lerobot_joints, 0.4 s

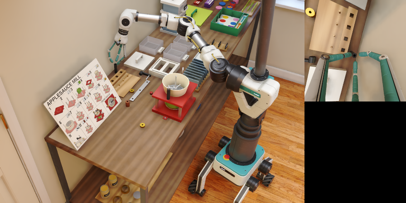R joints 87 120 -70 66 -76 80 -141, 270 -853 870, 26 -14 -96, -3 -99 14, 29, tips 0 -21 199, 18 10 199, -18 11 199. Torso joints 156. Base. Camera 1379 442 2119, -54 -48 -69, -67 75 0
{"j1.pos": 87.0, "j2.pos": 119.8, "j3.pos": -70.5, "j4.pos": 66.3, "j5.pos": -76.2, "j6.pos": 80.4, "j7.pos": -141.4, "grip.pos": 16, "thumb_x.pos": 0.0, "thumb_y.pos": -20.6, "thumb_z.pos": 199.4, "index_x.pos": 18.3, "index_y.pos": 10.1, "index_z.pos": 199.3, "middle_x.pos": -17.6, "middle_y.pos": 10.6, "middle_z.pos": 199.1, "t1.pos": 155.6, "forward.pos": 0.0, "left.pos": 0.0, "turn_left.pos": 0.0}

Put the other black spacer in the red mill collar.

{"j1.pos": 87.5, "j2.pos": 119.6, "j3.pos": -72.3, "j4.pos": 67.1, "j5.pos": -76.4, "j6.pos": 78.9, "j7.pos": -141.3, "grip.pos": 16, "thumb_x.pos": 0.0, "thumb_y.pos": -20.6, "thumb_z.pos": 199.4, "index_x.pos": 18.4, "index_y.pos": 10.0, "index_z.pos": 199.2, "middle_x.pos": -17.8, "middle_y.pos": 10.6, "middle_z.pos": 199.0, "t1.pos": 155.6, "forward.pos": 0.1, "left.pos": 0.0, "turn_left.pos": 0.0}
